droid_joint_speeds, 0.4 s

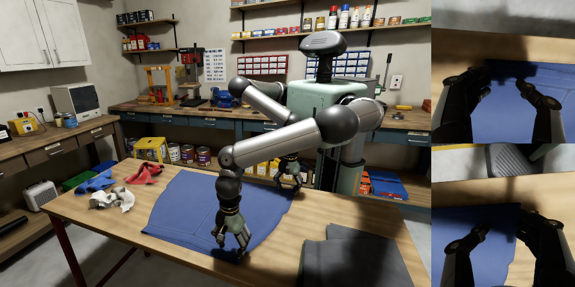R joints 107 -12 -110 123 -61 2 85, 258 76 872, -1 0 -100, -73 69 1, 45, tips 0 -32 145, 23 30 146, 0 30 146, -23 30 146. L joints 103 31 -125 73 -66 19 -91, 629 287 875, 0 -1 -100, 72 -69 0, 45, tips 0 32 145, 23 -30 147, 0 -30 147, -23 -30 147. Torso joints 716. Base. Camera 830 807 1463, -29 -88 -37, -94 33 -5

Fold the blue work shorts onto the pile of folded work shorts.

[-0.02, -0.01, -0.02, -0.01, 0.01, -0.02, -0.01, 0.64, 0.000, 0.000, 0.000, 0.000, 0.000, 0.000, 0.000, 0.000, 0.000, 0.000, 0.000, 0.000, -0.02, 0.00, 0.00, -0.01, 0.01, -0.01, 0.00, 0.64, 0.000, 0.000, 0.000, 0.000, 0.000, 0.000, 0.000, 0.000, 0.000, 0.000, 0.000, 0.000, 0.000, 0.000, 0.000, 0.000]
